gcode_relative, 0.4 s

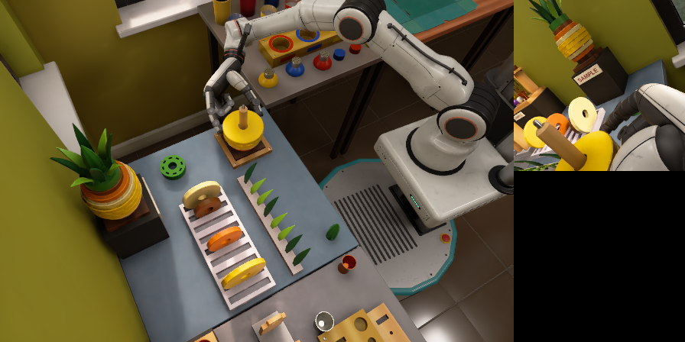R 555 -297 92, -9 95 -30, 100 9 -1, 71, tips 22 4 177, 21 128 179, 9 64 89, -14 61 79, -31 59 72. Base. Camera 793 313 982, -22 -43 -88, -92 39 4

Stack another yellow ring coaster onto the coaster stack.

G91 G1 X0.1 Y-0.4 Z-0.1 A0.0 B0.0 C0.0 S79.8
M100 (thumb) -2.0 -26.0 -0.1
M100 (index) -0.7 25.3 -0.2
M100 (middle) 0.0 -1.1 2.0
M100 (ring) 0.5 -0.7 1.7
M100 (little) -0.6 -1.0 1.9
